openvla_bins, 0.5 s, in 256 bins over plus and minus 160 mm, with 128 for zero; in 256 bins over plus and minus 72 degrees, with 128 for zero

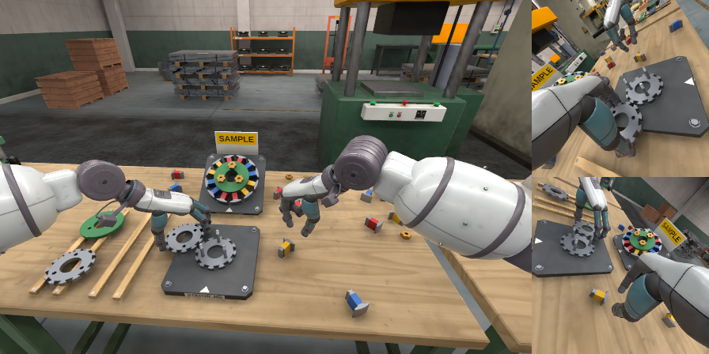R 83 126 639, 0 85 53, -72 -37 59, 14, tips 21 34 153, 23 82 155, 8 55 93. L -219 159 665, 8 82 57, -88 32 -34, 94, tips 22 1 154, 29 -114 155, 6 -114 154. Base. Head 4 32. Camera 519, 0 -85 -53

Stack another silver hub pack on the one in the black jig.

128 128 128 128 128 128 28 128 128 128 128 128 128 128 128 128 128 111 118 125 127 129 171 127 128 127 128 128 128 128 128 128 128 128 128 128 128
